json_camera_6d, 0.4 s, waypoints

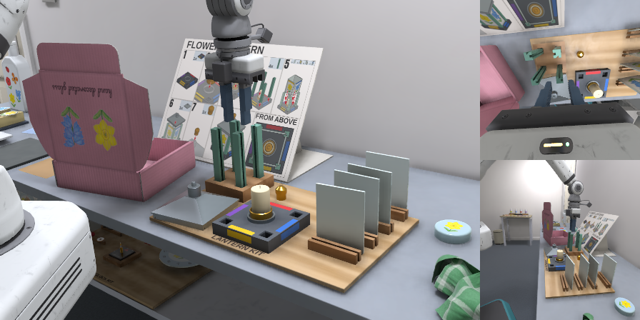R -6 -85 1089, 6 93 35, 77 19 -61, 32. Base. Camera 488, -6 -93 -35
{"arm": {"position": [-0.006, -0.085, 1.089], "rotation": [0.640, -0.306, 0.705, 0.766, 0.186, -0.615], "gripper": 0.032}, "base": [0.000, 0.000, 0.000]}

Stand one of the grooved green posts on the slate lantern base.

{"arm": {"position": [-0.004, -0.047, 1.104], "rotation": [0.639, -0.308, 0.705, 0.767, 0.187, -0.613], "gripper": 0.032}, "base": [0.000, 0.000, 0.000]}
